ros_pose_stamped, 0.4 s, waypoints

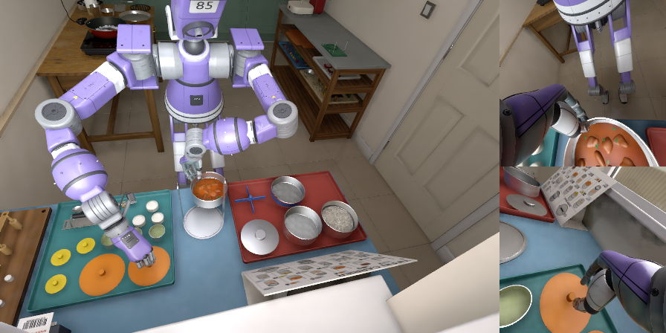R 605 -215 67, 0 0 -100, 76 65 0, 17, tips 15 25 124, 15 69 126, 6 44 74, -10 40 66. L 312 -27 86, 28 19 -94, 81 49 33, 0, tips 15 -41 124, 20 -55 125, 4 -55 125, -13 -50 122. Base. Camera 990 -51 879, -65 22 -73, 22 97 10
right_pose: {position: {x: 0.6054, y: -0.2147, z: 0.0668}, orientation: {x: 0.418, y: 0.908, z: 0.002, w: 0.001}}
right_gripper: {position: 0.0168}
right_thumb: {thumb_x: 0.0147, thumb_y: 0.0246, thumb_z: 0.1243}
right_index: {index_x: 0.0154, index_y: 0.0691, index_z: 0.1257}
right_middle: {middle_x: 0.0061, middle_y: 0.0436, middle_z: 0.0744}
right_ring: {ring_x: -0.0101, ring_y: 0.0403, ring_z: 0.0660}
left_pose: {position: {x: 0.3119, y: -0.0270, z: 0.0861}, orientation: {x: 0.483, y: 0.859, z: 0.152, w: 0.076}}
left_gripper: {position: 0.0000}
left_thumb: {thumb_x: 0.0154, thumb_y: -0.0411, thumb_z: 0.1242}
left_index: {index_x: 0.0200, index_y: -0.0549, index_z: 0.1252}
left_middle: {middle_x: 0.0045, middle_y: -0.0547, middle_z: 0.1248}
left_ring: {ring_x: -0.0125, ring_y: -0.0498, ring_z: 0.1219}
base: {forward: 0.0000, left: 0.0000, turn_left: 0.000}

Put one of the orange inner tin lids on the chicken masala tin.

right_pose: {position: {x: 0.6055, y: -0.2146, z: 0.0673}, orientation: {x: 0.418, y: 0.908, z: 0.002, w: 0.001}}
right_gripper: {position: 0.0170}
right_thumb: {thumb_x: 0.0148, thumb_y: 0.0244, thumb_z: 0.1244}
right_index: {index_x: 0.0153, index_y: 0.0694, index_z: 0.1257}
right_middle: {middle_x: 0.0061, middle_y: 0.0434, middle_z: 0.0745}
right_ring: {ring_x: -0.0101, ring_y: 0.0403, ring_z: 0.0661}
left_pose: {position: {x: 0.3514, y: -0.0603, z: 0.0690}, orientation: {x: 0.489, y: 0.855, z: 0.154, w: 0.081}}
left_gripper: {position: 0.0005}
left_thumb: {thumb_x: 0.0194, thumb_y: -0.0754, thumb_z: 0.1060}
left_index: {index_x: 0.0196, index_y: -0.0332, index_z: 0.1143}
left_middle: {middle_x: 0.0049, middle_y: -0.0434, middle_z: 0.1189}
left_ring: {ring_x: -0.0125, ring_y: -0.0497, ring_z: 0.1219}
base: {forward: 0.0000, left: -0.0001, turn_left: 0.000}
